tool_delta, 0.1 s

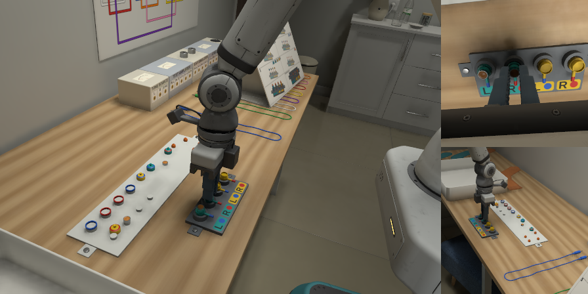R 20 421 512, 0 100 0, 37 0 93, 12. Base. Camera 464, 5 52 85, 100 -10 0

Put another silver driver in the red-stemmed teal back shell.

R500500500500500500515 B500500500
